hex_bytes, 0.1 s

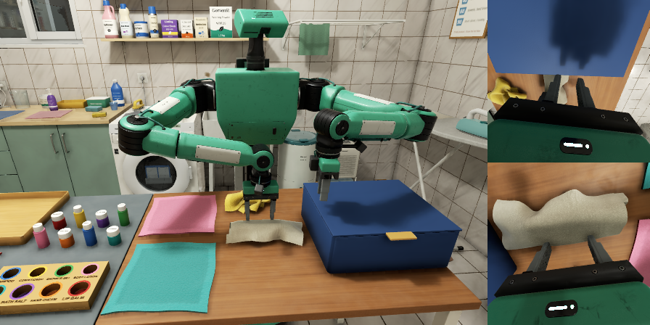R 51 534 810, 0 100 -2, -100 0 -7, 70. L 228 407 733, -1 100 1, -8 1 -100, 30. Base. Camera 1391, 0 39 92, 100 0 0

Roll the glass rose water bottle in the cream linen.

7E47FB7D88008008005D1803806805800800800BA57FC802801
